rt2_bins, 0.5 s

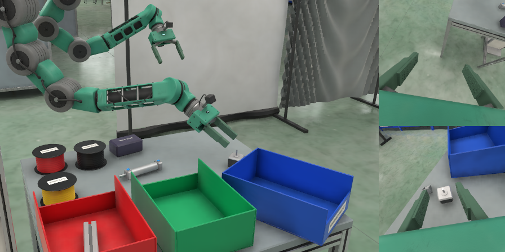R 701 -366 89, 78 -33 -53, -39 -92 0, 60. L 447 287 194, 44 -54 -72, -83 -56 -8, 104. Base. Camera 629 -1556 612, -5 93 -37, 100 6 2

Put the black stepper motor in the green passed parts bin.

0 137 124 107 128 128 128 107 128 128 128 128 128 128 0 128 128 128
